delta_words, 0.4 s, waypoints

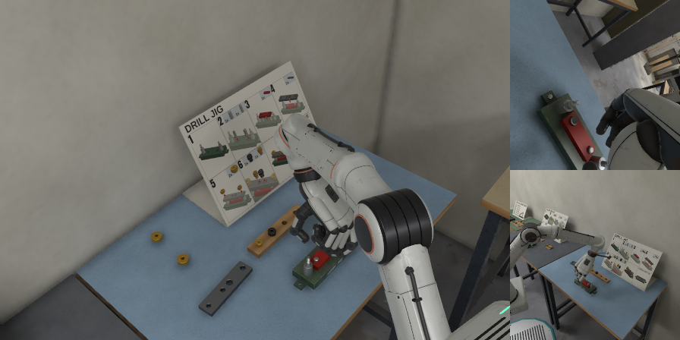R 111 1019 836, -30 93 -21, 86 17 -48, 31, tips 23 30 157, 23 102 158, 9 62 105, -14 58 92, -31 56 84. Base. Camera 1082, -3 67 74, 100 4 0

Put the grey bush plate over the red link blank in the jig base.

R left 23 up 13 near 6 tipaway 1 ccw 18 tipleft 16 close 1t500501500i500499500m500500500r500500501l500500500 B500500500
